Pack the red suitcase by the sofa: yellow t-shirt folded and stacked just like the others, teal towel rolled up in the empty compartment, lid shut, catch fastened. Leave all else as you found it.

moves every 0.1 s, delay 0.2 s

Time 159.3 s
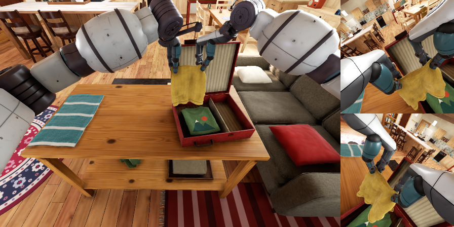C545 R542579416490599498441496581001t526539654i530562655m506559654e633558313 L513580411511599502507501400002t519460653i531438655m504438655e409556331 E500545

R516504517502499500500 L515504517502499501500
R515505518 L514505517e517497506
R515506518502499500500 L514505517502499500500e517497506
R515508518 L513507518502499500500
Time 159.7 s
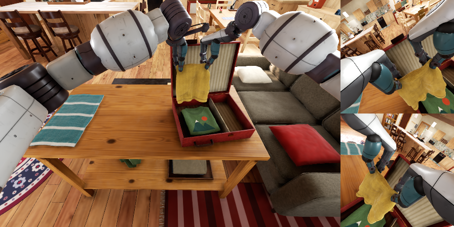C545 R548580423489599500440494580001t526539654i530562655m506559654e632559314 L519582418510599503508502400002t519460653i531438655m504438655e417556334 E500545

R514509517502499500500 L513509517502499500500
R513510517 L512510517502499500500
R510513516502499500500 L509513515503499500500
R507516514503499500500e497505501 L506517513503499500500
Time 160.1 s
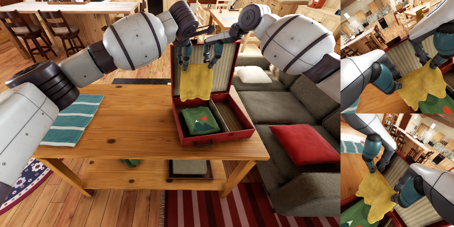C545 R553584430489599501439492579001t526539654i530562655m506559654e630560315 L524585425510599505510504401002t519460653i531438655m504438655e424556336 E500545

R504521509503499500500e500508498 L502521509503499500500
R502522504504500501500t500537485e504510495 L500522505504499501500
R501524502504500501500 L499524503504500501500
R500523502504500501500 L499523503504500501500
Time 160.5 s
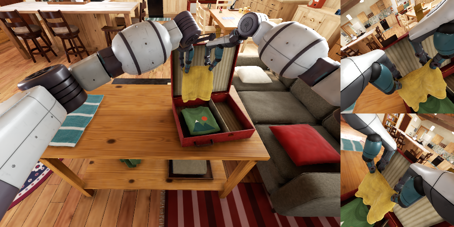C545 R555590434489599504439490578001t526539654i530563655m506559654e630562315 L526591428509599508511507401002t519460653i531438655m504437655e427559336 E500545

R499520504504500500500 L498520505504500500500e496509497
R498516507503500500500 L497516507504500500500
R498510507503500500500 L497511507
R498507505 L498508505502500500500
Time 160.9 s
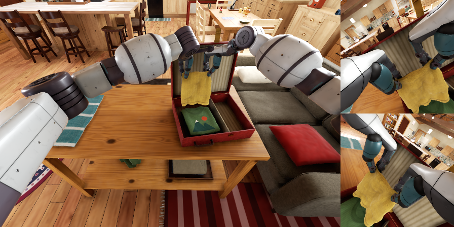C545 R555599436488599509439485578001t526540653i530563655m506559654e630567313 L526599430508599513511513401002t519460653i531438655m504437655e426563335 E500545

hold
R501501501 L499501501
hold
hold
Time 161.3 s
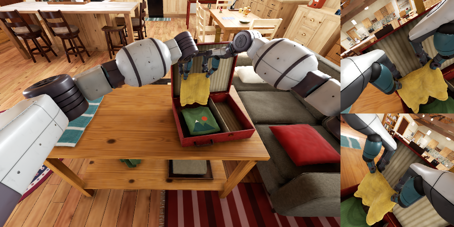C545 R554601438488599511439484578001t526540653i530563655m506559654e629569313 L526602432508598516511515402002t519460653i531438655m504437655e426565334 E500545

hold
hold
hold
hold
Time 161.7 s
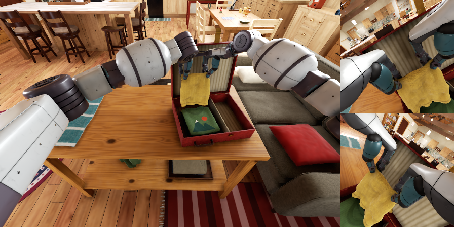C545 R554601438488599511439483578001t526540653i530563655m506559654e629569314 L526602432508598516511515402002t519460653i531438655m504437655e426565334 E500545

hold
hold
hold
hold
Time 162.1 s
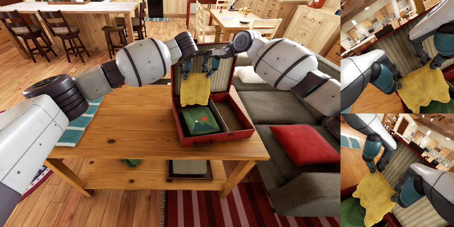C545 R554601438488599511439483578001t526540653i530563655m506559654e629569314 L526602432508598516511515402002t519460653i531438655m504437655e426565334 E500545

hold
hold
hold
hold
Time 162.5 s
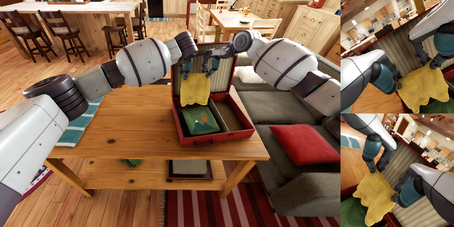C545 R554601438488599511439483578001t526540653i530563655m506559654e629569314 L526602432508598516511515402002t519460653i531438655m504437655e426565334 E500545

hold
hold
hold
hold
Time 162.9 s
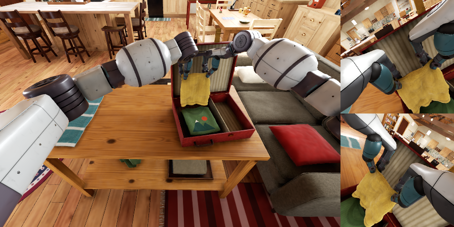C545 R554601438488599511439483578001t526540653i530563655m506559654e629569314 L526602432508598516511515402002t519460653i531438655m504437655e426565334 E500545

hold
hold
hold
hold
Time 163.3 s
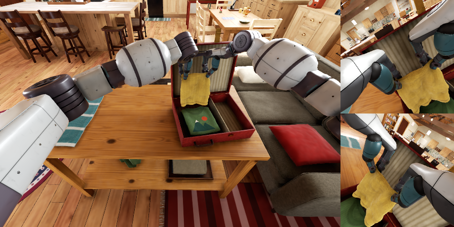C545 R554601438488599511439483578001t526540653i530563655m506559654e629569314 L526602432508598516511515402002t519460653i531438655m504437655e426565334 E500545

hold
hold
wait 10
R500500502 L498500503
R499501505501499501500 L498501506501500501500
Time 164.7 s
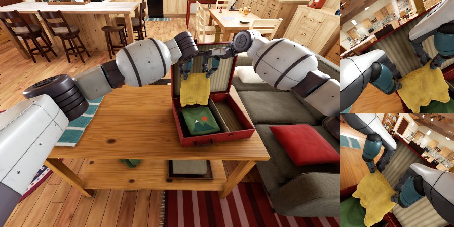C545 R554601438488599511439483578001t526540653i530563655m506559654e629569314 L526602432508598516511515402002t519460653i531438655m504437655e426565334 E500545

R498503509502499501500 L497503509
R498507511502500500500 L498506510502500501500
R499511509502500500500 L497511509503500500500
R499514504503500500500 L498515505504500500500
